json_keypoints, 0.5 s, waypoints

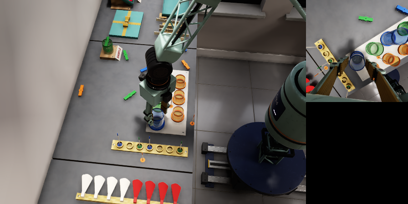R 696 160 908, 0 0 -100, -64 -77 0, 73. Base. Camera 650 799 1979, 5 -55 -84, -99 -10 0
{"arm": {"points": [695.9, 159.9, 1027.6, 725.9, 195.3, 907.6, 666.2, 124.1, 907.6]}, "base": [0.0, 0.0, 0.000]}

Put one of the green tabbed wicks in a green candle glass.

{"arm": {"points": [698.3, 165.2, 1062.5, 715.4, 185.5, 942.5, 681.9, 144.7, 942.4]}, "base": [-0.2, 0.0, 0.000]}
